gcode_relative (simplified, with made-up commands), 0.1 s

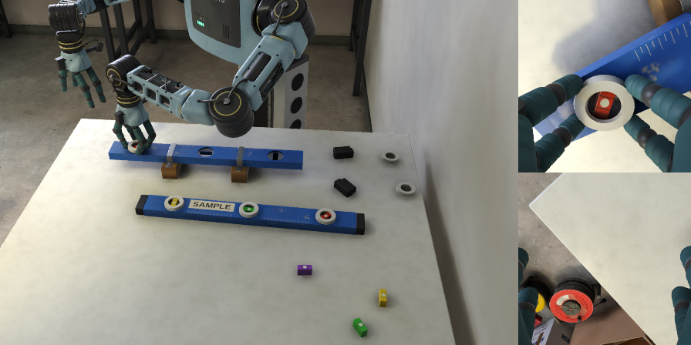R 422 -230 158, 0 0 -100, -6 100 0, 112, tips 19 -66 131, 19 66 131, -19 66 131, -19 -66 131. L 401 -22 75, 0 -1 -100, -17 98 -1, 31, tips 19 23 130, 19 -24 131, -19 -24 131, -19 24 130. Base. Camera 991 1037 929, -55 -55 -63, -71 71 0

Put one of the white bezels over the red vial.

T2 G91 G1 X0.0 Y0.0 Z0.0 A0.0 B0.0 C0.0 S37.7
T2 M100 (thumb) 0.0 2.2 0.1
T2 M100 (index) 0.0 -3.0 0.2
T2 M100 (middle) 0.0 -3.0 0.3
T2 M100 (ring) 0.0 2.6 0.1
